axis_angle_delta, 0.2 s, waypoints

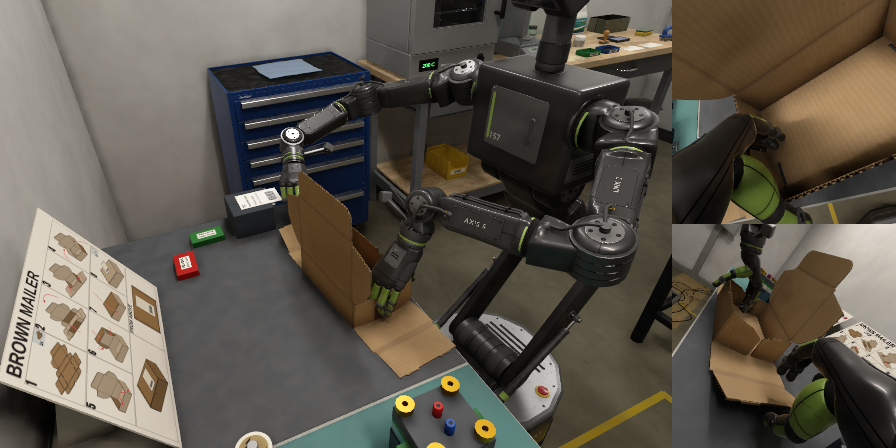R 539 -243 61, 17 43 -89, 32 83 46, 47, tips 15 16 125, 23 78 125, 6 78 125, -10 40 66, -22 39 60. L 487 94 29, -24 -9 -97, -96 -14 25, 87, tips 14 8 123, 21 -98 126, 5 -91 125, -15 -94 121, -27 -94 107. Base. Camera 912 670 687, -38 -74 -56, -88 47 -3

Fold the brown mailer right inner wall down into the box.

right position: 0.0 1.8 -2.6; rotation: 0.96 -0.29 0.03 2.4; gripper: 4.7; thumb: 0.0 0.0 0.0; index: 0.0 0.0 0.0; middle: 0.0 0.0 0.0; ring: 0.0 0.1 -0.1; little: 0.0 0.0 -0.1
left position: 0.0 0.2 -1.0; rotation: -0.35 0.89 0.31 1.6; gripper: 8.8; thumb: 0.2 -0.4 0.1; index: 0.0 0.1 0.0; middle: -0.2 -0.8 0.0; ring: 0.2 0.1 0.0; little: 0.0 0.0 0.0
base: 0.0 0.0 0.0
